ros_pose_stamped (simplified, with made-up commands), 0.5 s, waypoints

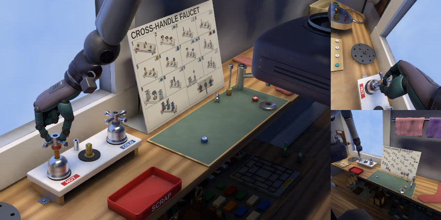R 497 383 155, 3 -2 -100, 60 80 1, 7, tips 15 31 124, 16 62 126, 7 44 63, -10 43 56, -22 42 51. Base. Camera -370 872 734, 64 -61 -47, -69 -73 1
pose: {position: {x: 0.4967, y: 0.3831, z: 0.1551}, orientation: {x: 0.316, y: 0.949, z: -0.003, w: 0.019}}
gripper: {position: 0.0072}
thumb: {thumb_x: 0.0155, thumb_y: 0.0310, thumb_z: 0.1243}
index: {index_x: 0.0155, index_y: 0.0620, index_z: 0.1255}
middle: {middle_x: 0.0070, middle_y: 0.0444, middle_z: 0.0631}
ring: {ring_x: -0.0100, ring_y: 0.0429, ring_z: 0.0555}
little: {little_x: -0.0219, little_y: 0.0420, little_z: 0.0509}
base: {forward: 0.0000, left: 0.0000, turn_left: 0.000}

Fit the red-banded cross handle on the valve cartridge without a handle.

pose: {position: {x: 0.4965, y: 0.3836, z: 0.1408}, orientation: {x: 0.315, y: 0.949, z: -0.005, w: 0.022}}
gripper: {position: 0.0000}
thumb: {thumb_x: 0.0163, thumb_y: 0.0475, thumb_z: 0.1191}
index: {index_x: 0.0183, index_y: 0.0450, index_z: 0.1194}
middle: {middle_x: 0.0069, middle_y: 0.0444, middle_z: 0.0631}
ring: {ring_x: -0.0102, ring_y: 0.0432, ring_z: 0.0554}
little: {little_x: -0.0215, little_y: 0.0420, little_z: 0.0509}
base: {forward: 0.0000, left: -0.0001, turn_left: 0.000}
